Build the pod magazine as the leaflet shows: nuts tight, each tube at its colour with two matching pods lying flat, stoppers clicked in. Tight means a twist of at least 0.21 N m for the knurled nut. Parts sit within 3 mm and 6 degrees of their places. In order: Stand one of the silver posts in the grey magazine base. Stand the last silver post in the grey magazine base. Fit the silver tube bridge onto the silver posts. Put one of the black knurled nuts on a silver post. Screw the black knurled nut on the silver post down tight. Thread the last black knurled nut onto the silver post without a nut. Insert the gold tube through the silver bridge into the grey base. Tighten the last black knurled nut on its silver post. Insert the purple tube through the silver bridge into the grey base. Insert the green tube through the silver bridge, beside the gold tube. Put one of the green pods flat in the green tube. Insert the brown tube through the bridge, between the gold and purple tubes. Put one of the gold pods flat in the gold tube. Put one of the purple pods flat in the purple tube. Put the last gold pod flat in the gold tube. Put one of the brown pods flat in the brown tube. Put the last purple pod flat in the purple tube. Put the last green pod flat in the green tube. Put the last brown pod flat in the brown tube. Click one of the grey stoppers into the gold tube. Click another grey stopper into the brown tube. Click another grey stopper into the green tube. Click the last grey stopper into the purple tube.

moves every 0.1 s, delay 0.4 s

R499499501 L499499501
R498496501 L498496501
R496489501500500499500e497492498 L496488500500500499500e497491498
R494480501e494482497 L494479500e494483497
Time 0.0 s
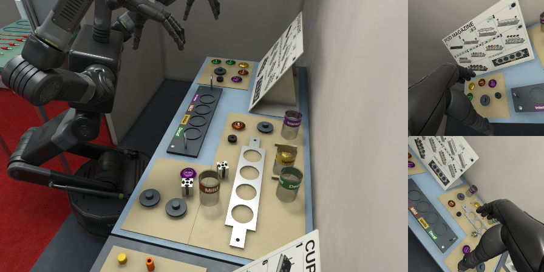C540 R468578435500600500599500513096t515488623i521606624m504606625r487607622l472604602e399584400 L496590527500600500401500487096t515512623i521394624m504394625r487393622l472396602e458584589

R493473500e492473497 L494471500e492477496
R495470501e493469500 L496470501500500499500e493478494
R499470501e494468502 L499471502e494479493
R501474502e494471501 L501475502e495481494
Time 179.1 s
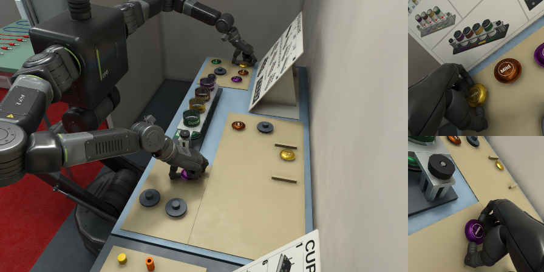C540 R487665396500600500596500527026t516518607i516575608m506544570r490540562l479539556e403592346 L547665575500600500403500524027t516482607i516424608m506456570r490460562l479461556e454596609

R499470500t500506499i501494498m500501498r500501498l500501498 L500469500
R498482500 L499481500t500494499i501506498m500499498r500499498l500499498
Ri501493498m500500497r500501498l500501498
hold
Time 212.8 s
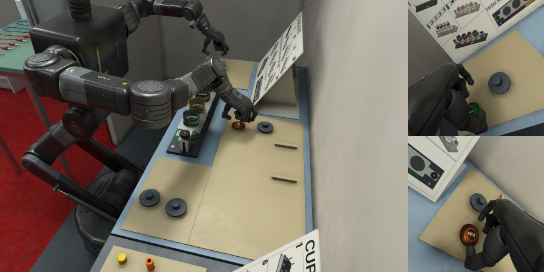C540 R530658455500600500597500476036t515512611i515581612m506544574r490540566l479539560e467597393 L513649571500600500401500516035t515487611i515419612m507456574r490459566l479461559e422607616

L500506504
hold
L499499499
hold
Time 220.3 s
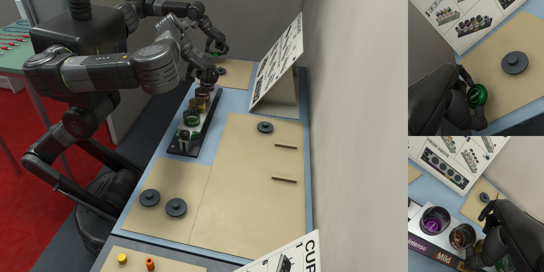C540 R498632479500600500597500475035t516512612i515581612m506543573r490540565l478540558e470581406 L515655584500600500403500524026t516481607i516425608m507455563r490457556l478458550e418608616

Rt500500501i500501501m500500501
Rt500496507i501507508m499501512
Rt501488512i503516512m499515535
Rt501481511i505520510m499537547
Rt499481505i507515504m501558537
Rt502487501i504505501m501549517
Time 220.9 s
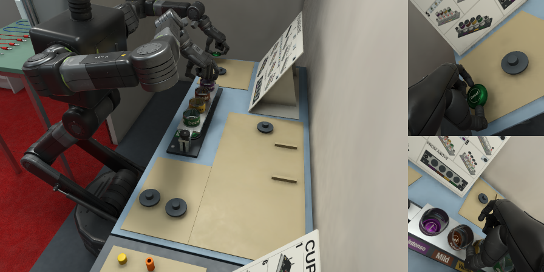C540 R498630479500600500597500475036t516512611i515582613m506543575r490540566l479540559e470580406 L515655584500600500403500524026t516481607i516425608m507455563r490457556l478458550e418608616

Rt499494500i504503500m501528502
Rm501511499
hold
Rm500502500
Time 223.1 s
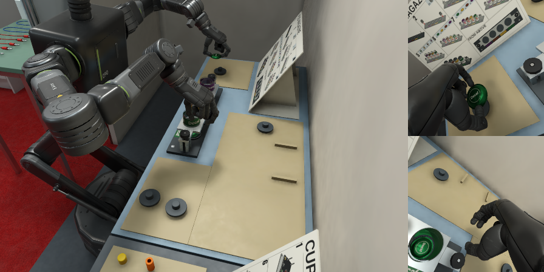C540 R496632422500600500597500475036t515521624i524572626m506573625r490540566l479540559e435586357 L513639545500600500403500524026t516481607i516425608m507455563r490457556l478458550e441597614

R486514453i500501500r500500501 L491486446e548465466
R486514459 L489489445
R488511464 L488490445
R488511465t500499500 L487493445
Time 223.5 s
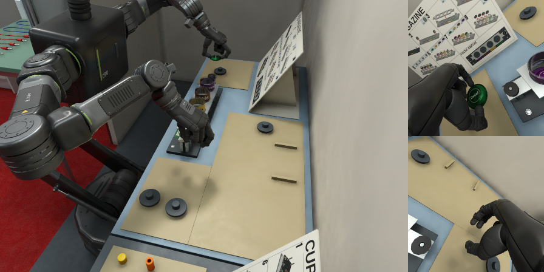C540 R491636401500600500597500475032t515524624i524569625m506571625r490540565l479540559e414591348 L511634529500600500403500524026t516481607i516425608m507455563r490457556l478458550e456590608

R488512466 L486495445e538474444
R488513466 L484496445e533475440
R489516468 L484497446e528480438
R490519471 L483499447e523485437
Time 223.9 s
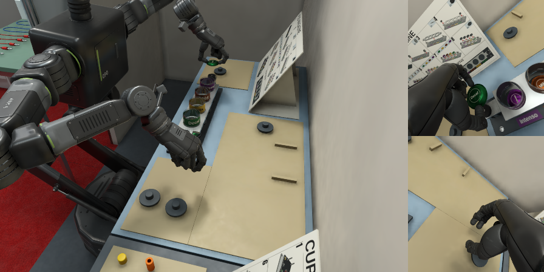C540 R486642384500600500597500475031t515524624i524570625m506570625r490540566l479539559e397595345 L507629507500600500403500524026t516481607i516425608m507455563r490457556l478458550e475577592

R494513483 L483499447e518488436
L483500447e513490436
L483500448e508493437
R499499502 L484502450e504496440
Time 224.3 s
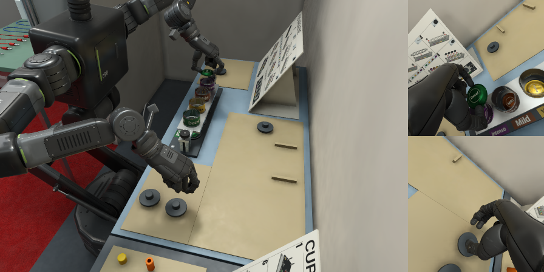C540 R481648370500600500597500475032t515523624i524570625m506570625r490540566l479539559e385596345 L501628484500600500403500524026t516481607i516425608m507455563r490457556l478458550e489567568

L485506453e501501444
L486512458e500506450
L489522470e501513461
L494527483499500500500e502515474
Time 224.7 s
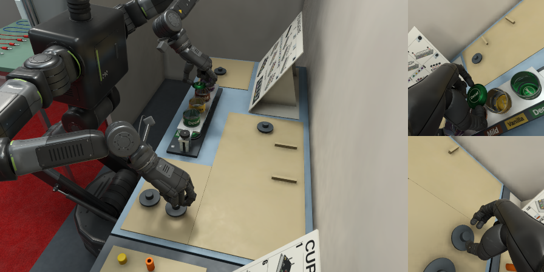C540 R480651365500600500597500475032t515523624i524570625m506570625r490540566l479539559e382596345 L494628462500600500403500524026t516481607i516425608m507455562r490457556l478458550e495563542

L497524494
L499513499
hold
L499501501
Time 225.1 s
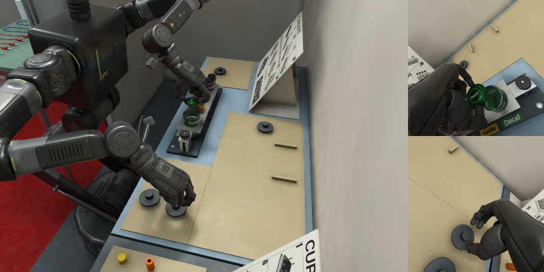C540 R480651365500600500597500475032t515523624i524570625m506570625r490540566l479539559e382596345 L489633445500600500403500524026t516481607i516425608m507455562r490457556l478458550e495565522

hold
hold
hold
hold
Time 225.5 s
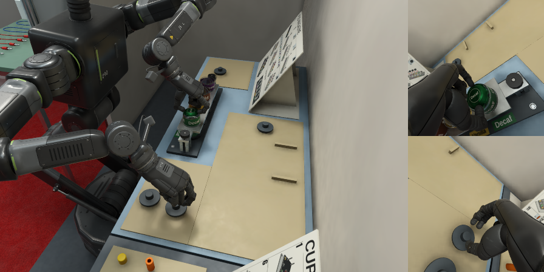C540 R480651366500600500597500475032t515523624i524570625m506570625r490540566l479539559e382596345 L488641443500600500403500524026t516481607i516425608m507455562r490457556l478458550e496569519

hold
R500498503 L500499503
hold
R500498503
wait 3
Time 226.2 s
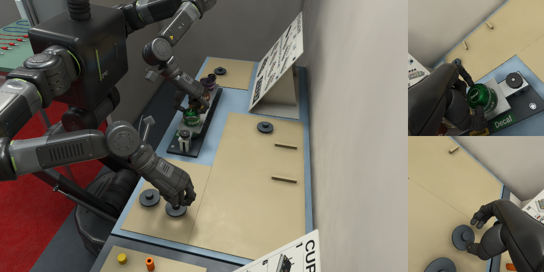C540 R480651366500600500597500475032t515523624i524570625m506570625r490540566l479539559e382596345 L488641444500600500403500524026t516481607i516425608m507455562r490457556l478458550e496569519

R498508501 Lt500496499i500503499
R498516501500499500500 Lt500499500i500501500
R498517501 Lt499501500i500499500
R499510501 Lt499502500i500498500
R499504501 Lt499503501i500497500
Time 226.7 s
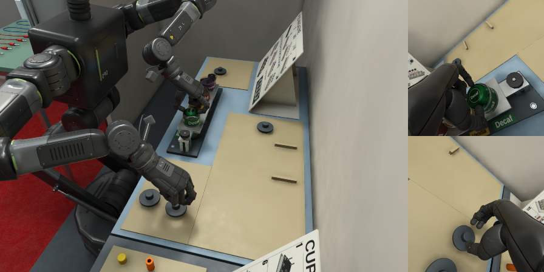C540 R480651366500600500597500475032t515523624i524570625m506570625r490540566l479539559e382596345 L488641444500600500403500524026t516481607i516425608m507455562r490457556l478458550e496569519

Lt500505503i499495503m500501502r500501502l500501501
Lt500505504i499496504m500501506l500501503
L502497502m500500507r500502506l501502506
L513485503500498500500m500500506r500501504l501501504
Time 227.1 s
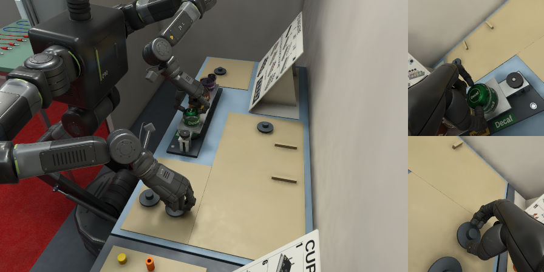C540 R480657366500600500597500476032t515523624i524570625m506570625r490540566l479539559e382597345 L488641444500600500403500524028t515482607i516424608m507455562r490457556l478458550e496569519

L527473504500497500500m500500506l501502504
R500499502 L540468506500495500500r500500502l501501503
L546474508500495500500r500500502e499492518
L550478508500494500500r500500502e499494514
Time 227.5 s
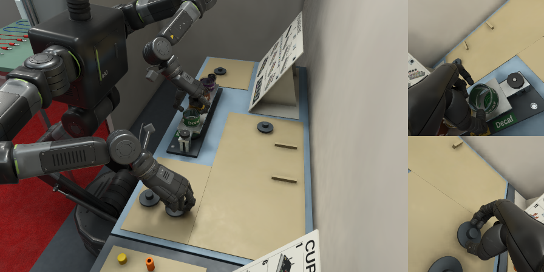C540 R479658366500600500597500476032t515523624i524570625m506570625r490540566l479539559e382597345 L489640444500600500403500524035t515487611i515419612m507456569r490459560l478460555e496569519

L550480507500494500500m500500501r500500502l500500502
L550481507500494499500r500500502
L550481507500495499500
L550481507499495499500
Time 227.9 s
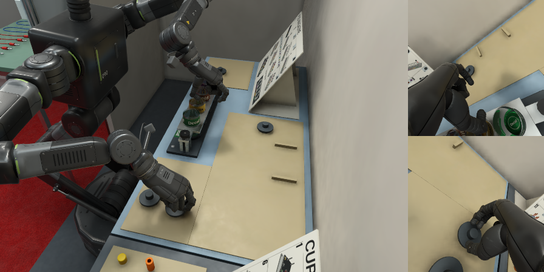C540 R480658366500600500597500476032t515523624i524570625m506570625r490540566l479539559e382597345 L505629446500600500402500518035t515488611i515419612m507456573r490459563l479461558e496565527

L549481507499494500500e500501498
L549481508500494499500r500501501e499499493
L547483507500494499500e499500489
L543489506500495499500
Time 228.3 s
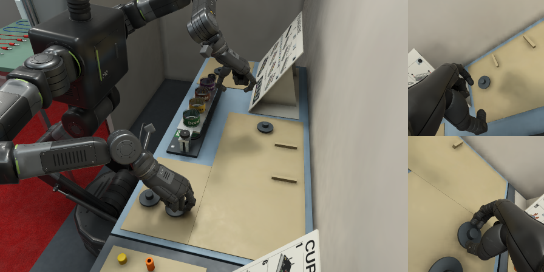C540 R480658366500600500597500476032t515523624i524570625m506570625r490540566l479539559e382597345 L526622448500600500401499510035t515488611i515419612m507456574r490459565l479461560e496565530

L536496506500496499500
L522499504
hold
R499498501
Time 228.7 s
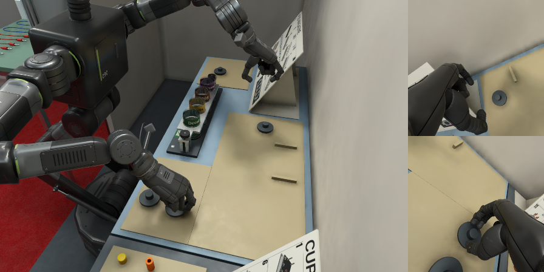C540 R480658366500600500597500476032t515523624i524570625m506570625r490540566l479539559e382597345 L546615450499600500400499502035t515488611i515419612m507456574r490460566l479461560e496566528

hold
hold
R500499501500501500500t500504500i500495500m500496500 L500499502
hold
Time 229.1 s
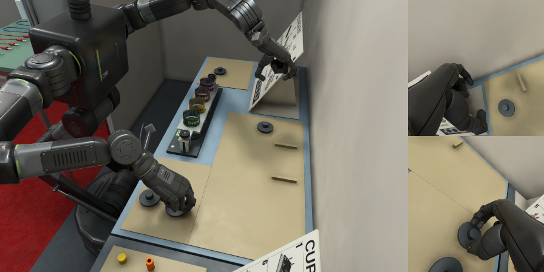C540 R480658366500600500597500476032t515523624i524570625m506570625r490540566l479539559e382597345 L554615451500600500400500499035t515488611i515419612m507456574r490460566l479461560e497568524

Rt500504500i500495500m500496500
Rt500504500i500495500m500496500
Ri500495500m500496500
R499498501t500504500i500495500m500496500
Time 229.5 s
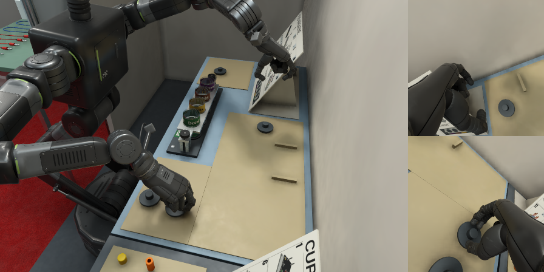C540 R480658366500600500597500475028t515525624i524568625m506568625r490540566l479539559e382597345 L554615451500600500400500499035t515488611i515419612m507456574r490460566l479461560e496568525

Rt500504500i500495500m500495500
Rt500499500i500499500m500495500
Rt500501500i500498500m500499500
Rt500507498i499497499m500499499r500500499
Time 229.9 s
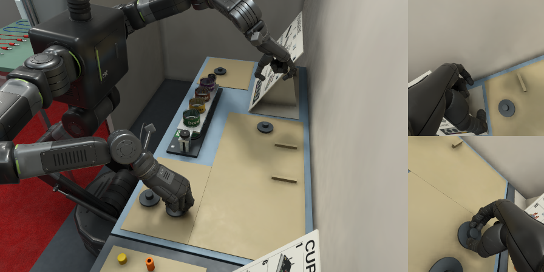C540 R480658366500600500597500475018t515529624i524562626m506563625r490540566l479539559e382597345 L554615451500600500400500499035t515488611i515419612m507456574r490460566l479461560e497568525

R499495501t501512497i499495498m500498498r500500497l501500498
R499488501t501510497i499496498
R500475501t501509498i499495498m500496498r500500497l501500497
R500467502r500500497l501500497
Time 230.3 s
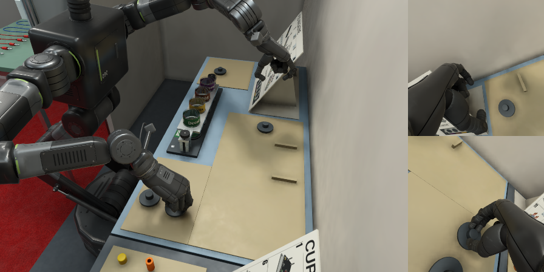C540 R480658366500600500597500475017t515528625i524560626m506561626r490540566l479539559e382597345 L554615451500600500400500499035t515488611i515419612m507456574r490460566l479461560e497568525

R499474502500499500500r500500497
Ri499494499r500500497l500500498
Rt501509498r500500497l500500498
Rm499495499l500500498
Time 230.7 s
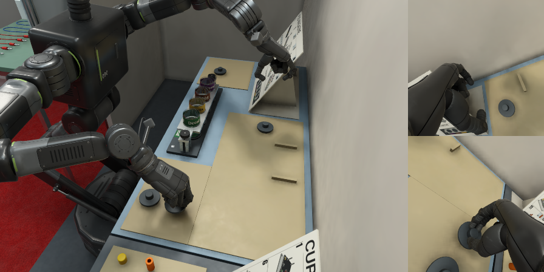C540 R480652366500600500597500475015t515531624i524560625m507561625r490540563l479539557e382597345 L554615451500600500400500499035t515488611i515419612m507456574r490460566l479461560e497568525

R500498501t501510497r500501497l500501498
R501496509
R503491523t502511497l500501499
R504488535i499494498m500495498r499501499l500501499
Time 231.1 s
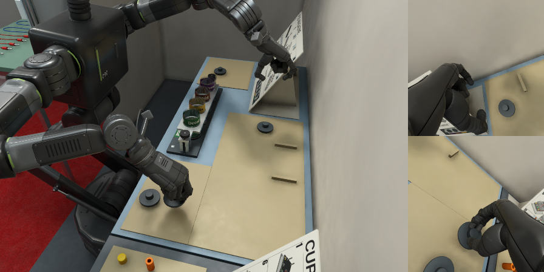C540 R479647366500600500597500476015t515531624i524559626m507561625r490540559l479539554e381596345 L554615451500600500400500499035t515488611i515419612m507456574r490460566l479461560e497568525

R504487538l500501499
R504487539t501511497r500501499l500501499
R505487539r500502499l500501499e528493499
R505485542501500499500
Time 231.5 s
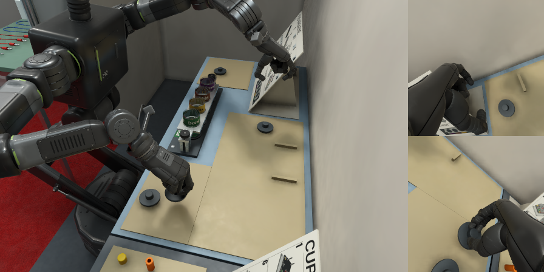C540 R480645371500600500597500476014t515531624i524559626m506561626r490540557l479540552e383596345 L554615451500600500400500499035t515488611i515419612m507456574r490460566l479461560e497568525

R506483549
R506482556501500500500
R507481557
R507481558e559483518
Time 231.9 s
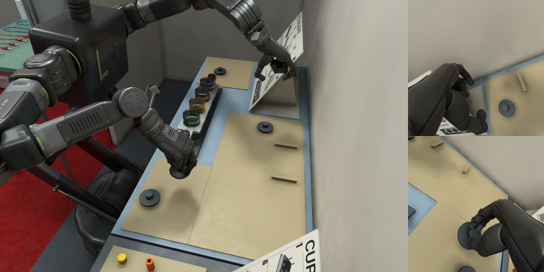C540 R483641387500600500597500476014t515531624i524559626m506561625r490542556l478541551e394595345 L554615451500600500400500499035t515488611i515419612m507456574r490460566l479461560e497568525

R507481558
R507481558
R507481557501500500500
R507481557
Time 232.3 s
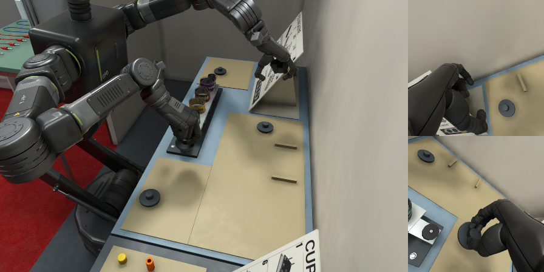C540 R486634408501600502597500476014t515531624i524559626m506561625r490543556l478542551e413591348 L554615451500600500400500499035t515488611i515419612m507456574r490460566l479461560e497568525

R506481557
R507484557e543481546
R507490557501500499500e538484549
R506506551
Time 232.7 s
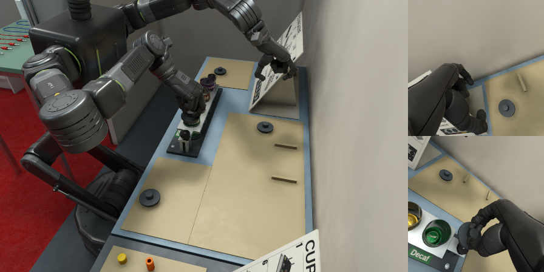C540 R489627431500600502597500476014t515531624i524559626m506561625r490543556l478542551e437583359 L554615451500600500400500499035t515488611i515419612m507456574r490460566l479461560e496568525

R504528537
R502534522
R500521509
hold
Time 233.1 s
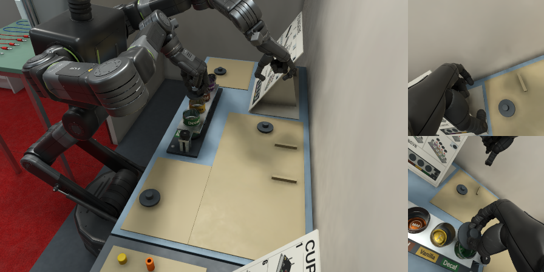C540 R492622454501600503597500476014t515531624i524559626m506561625r490543556l478542551e455576378 L554615452500600500400500499035t515488611i515419612m507456574r490460566l479461560e497568525

hold
hold
hold
R499499500
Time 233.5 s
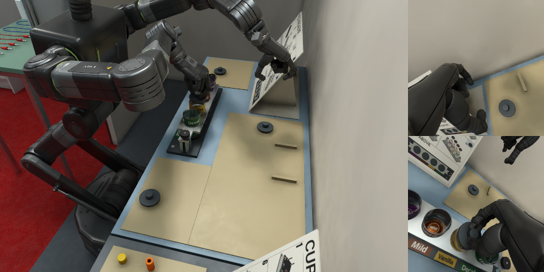C540 R493632462501600503597500476014t515531624i524559626m506561625r490543556l478542551e462580388 L554615452500600500400500499035t515488611i515419612m507456574r490460566l479461560e497568525

R499499499 L499499500
hold
R498499499
hold
hold
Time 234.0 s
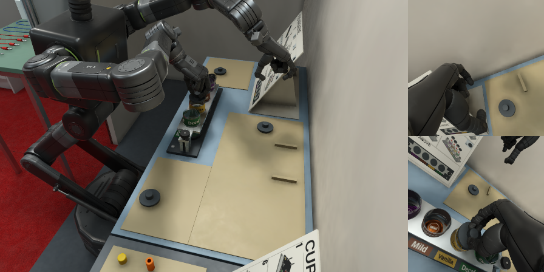C540 R493632462501600503597500476014t515531624i524559626m506561625r490543556l478542551e462580387 L554615452500600500400500499035t515488611i515419612m507456574r490460566l479461560e497568525

hold
R500500501498500499500
R500502501497500499500
R499503502497500499500
R499505501
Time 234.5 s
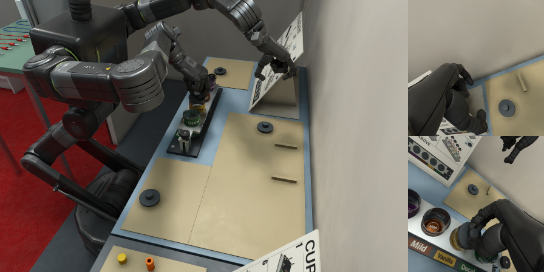C540 R493632461501600503597500476014t515531624i524559626m506561625r490543556l478542551e462580387 L554615451500600500400500499035t515488611i515419612m507456574r490460566l479461560e497568525

R499506500
R499506500
R499505500
R499505500
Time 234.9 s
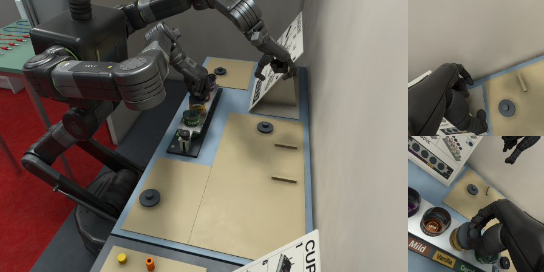C540 R493633462502600500597498476014t515531624i524559626m506561625r490543556l478542551e463580389 L554615452500600500400500499035t515488611i515419612m507456574r490460566l479461560e496568525

hold
hold
R499501500
R499498500
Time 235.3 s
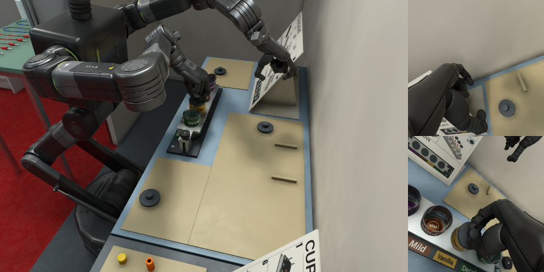C540 R493635462503600500597497476014t515531624i524559626m506561625r490543556l478542551e463581389 L554615451500600500400500499035t515488611i515419612m507456574r490460566l479461560e496568525

R499497500
hold
Ri498494498m500494497
hold
hold
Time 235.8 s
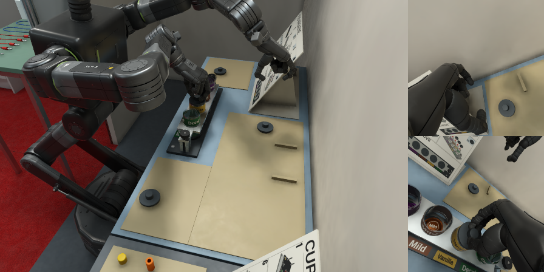C540 R493635462502600500597498476014t515531624i524559626m506561625r490543556l478542551e463581389 L554615451500600500400500499035t515488611i515419612m507456574r490460566l479461560e497568524

hold
Li500499502
Lt501504506i501493508m499500512
Lt503512511i503484512m498489533
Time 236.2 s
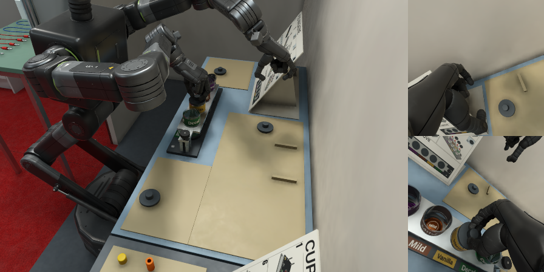C540 R493635461502600500597498476014t515531624i524559626m506560625r490543556l478542551e463581389 L554615451500600500400500499035t515488611i515419612m507456574r490460566l479461560e497568525

Lt498520511i505479510m499459547
Lt498519506i507484505m500445539
Lt501513501i506493501m502450518
Lt500505499i504498500m501472502
Lm501488499
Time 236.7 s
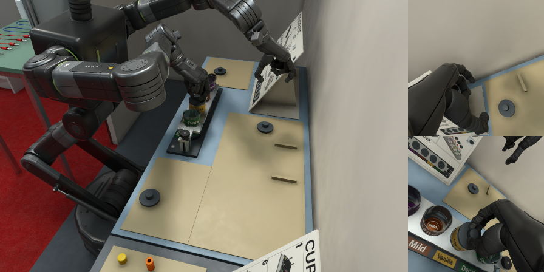C540 R493635462502600500597498476014t515531624i523559626m506560625r490543556l478542551e463581389 L554615451500600500400500499051t517496620i517406622m505453597r490460566l479461560e497568525

hold
hold
hold
hold
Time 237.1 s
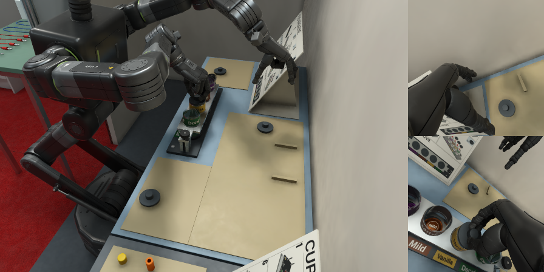C540 R493635462502600500597498476014t515531624i523559626m506560625r490543556l478542551e463581389 L554615451500600500400500499096t516512623i524394624m506396626r490460566l479461560e497568525

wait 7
R500500500t500510497m500496498 L499522501500499500500t500496501i500501500m500501499
R500501501500500501500t500505499i500497499m500498499 L499546502t500488502i500507501m500507500e506519504
Rt500499500i500501500m500501500 L499561503t500483502i500511501m500512500e508526503
L500559502t500486501i500507499m500512500e507527501
Rt501498500i500502500m500502500 L499559501t500490500m500512500e506528498
Rt500498500i500502500m500502500 L498556500t500491500i500505499m500512500
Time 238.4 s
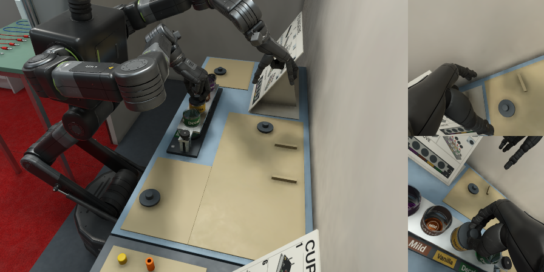C540 R493635462502600500597498476014t515531624i523559626m506561625r490543556l478542551e463581389 L554617451501600500400501499096t515511623i524396625m506394626r490460566l479461560e497569525

Rt500496500i500504500m500504500 L498535499t500488500i500511500m500512500
Rt500492500i500510500m500507500r500500503l500499503 L499513500t500489500i500512500m500512500
Rt501491500i500508500r500499504 Lt500491500i500510500m500512500
R498496499t501494500r500498507l501498506 L499499501t500493500i500511500m500511500
